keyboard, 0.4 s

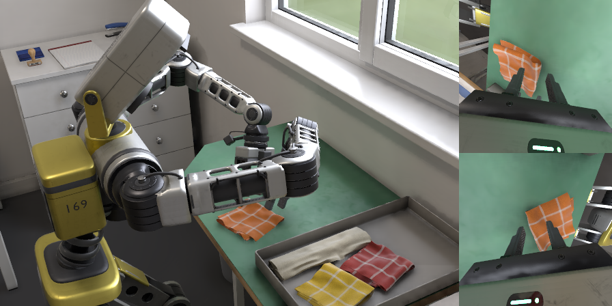R 79 834 1154, -35 92 -20, -67 -39 -63, 44. L 21 832 1216, -11 89 -44, 67 39 63, 44. Base. Camera 875, -3 50 86, 100 5 0

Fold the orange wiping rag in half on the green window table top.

R> d12 r11 w11 i2 l3 L> d12 r10 w11 i3 l3
